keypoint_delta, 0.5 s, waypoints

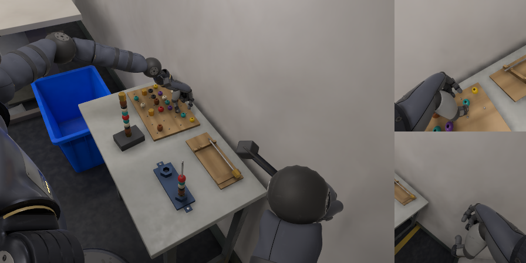R 216 510 266, 0 100 0, 78 0 62, 21, tips 16 22 106, 17 73 107, 6 44 74, -10 40 66, -22 39 59. L -4 836 891, 12 96 -24, -89 0 -45, 18, tips 15 -24 125, 15 -70 126, 6 -44 74, -10 -41 66, -22 -39 59. Base. Camera 895, 5 74 67, 100 -6 0

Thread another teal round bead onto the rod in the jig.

R500500500504500503497500498t500501500i501500500m500500499r500500499l501499500 L500530500497501498505501502t500500500i500500500m500500500l501500500 B500500500
